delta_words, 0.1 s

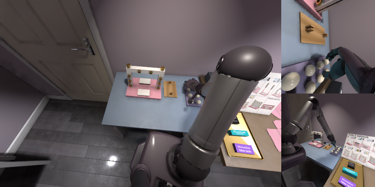R 396 669 473, 46 82 34, -60 0 80, 44, tips 15 17 125, 24 76 126, 6 77 125, -10 40 66, -22 39 59. Base. Camera 745, 0 85 53, 100 0 0

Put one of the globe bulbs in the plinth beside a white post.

R right 1 down 8 away 2t500499500i500500500r500500500l501500499 B500500500
